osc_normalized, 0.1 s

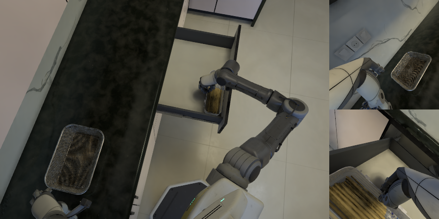R 354 -626 684, -12 -7 -99, 85 50 -14, 0, tips 17 43 134, 25 58 135, 6 56 134, -11 54 131. L 482 197 1139, 0 0 -100, -100 0 0, 104, tips 9 10 133, 25 -112 135, 6 -113 135, -11 -113 131. Base. Camera 205 29 2004, 20 -30 -93, -83 -56 0

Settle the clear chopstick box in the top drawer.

[0.000, 0.000, 0.000, 0.000, 0.000, 0.000, 1.00, 0.000, 0.000, 0.000, 0.000, 0.000, 0.000, 0.000, 0.000, 0.000, 0.000, 0.000, 0.000, 0.000, 0.000, 0.000, 0.000, 0.000, 0.000, -1.00, 0.000, 0.000, 0.000, 0.000, 0.000, 0.000, 0.000, 0.000, 0.000, 0.000, 0.000, 0.000, 0.000, 0.000, 0.000]
